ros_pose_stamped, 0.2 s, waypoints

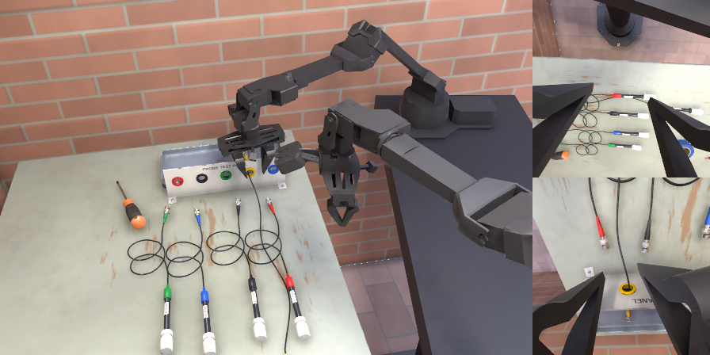R 519 -156 94, -1 -4 -100, 93 37 -3, 40. L 338 102 213, -3 -1 -100, 0 100 -1, 66. Camera 418 807 868, 6 -77 -64, -100 -5 -3
right_pose: {position: {x: 0.5192, y: -0.1555, z: 0.0941}, orientation: {x: 0.559, y: 0.829, z: -0.021, w: 0.008}}
right_gripper: {position: 0.0400}
left_pose: {position: {x: 0.3382, y: 0.1021, z: 0.2131}, orientation: {x: -0.002, y: -1.000, z: 0.004, w: 0.014}}
left_gripper: {position: 0.0660}

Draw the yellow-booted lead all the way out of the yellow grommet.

right_pose: {position: {x: 0.5239, y: -0.1524, z: 0.0856}, orientation: {x: 0.611, y: 0.792, z: -0.012, w: 0.013}}
left_pose: {position: {x: 0.3382, y: 0.1022, z: 0.2130}, orientation: {x: -0.002, y: -1.000, z: 0.004, w: 0.014}}
